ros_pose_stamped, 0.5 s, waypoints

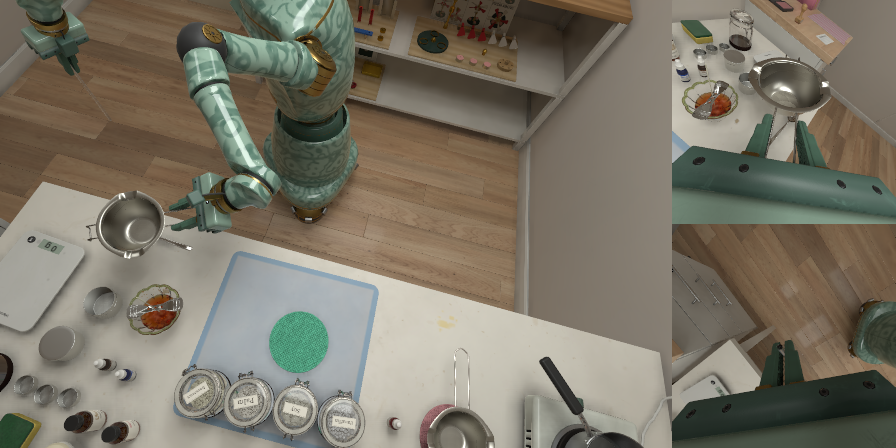R 676 -27 234, 16 -15 -98, -92 -37 -9, 5. L 593 472 213, 77 -34 -53, -28 -94 19, 33. Base. Camera 529 909 913, -29 -34 -89, -86 50 9
right_pose: {position: {x: 0.6757, y: -0.0266, z: 0.2339}, orientation: {x: 0.821, y: -0.560, z: 0.109, w: 0.018}}
right_gripper: {position: 0.0046}
left_pose: {position: {x: 0.5934, y: 0.4718, z: 0.2132}, orientation: {x: 0.871, y: -0.083, z: 0.459, w: 0.152}}
left_gripper: {position: 0.0331}
base: {forward: 0.0000, left: 0.0000, turn_left: 0.000}

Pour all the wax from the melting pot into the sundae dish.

right_pose: {position: {x: 0.6755, y: -0.0265, z: 0.2342}, orientation: {x: 0.821, y: -0.560, z: 0.109, w: 0.018}}
right_gripper: {position: 0.0000}
left_pose: {position: {x: 0.5486, y: 0.5223, z: 0.2249}, orientation: {x: 0.874, y: -0.104, z: 0.471, w: 0.060}}
left_gripper: {position: 0.0235}
base: {forward: -0.0002, left: -0.0001, turn_left: 0.000}
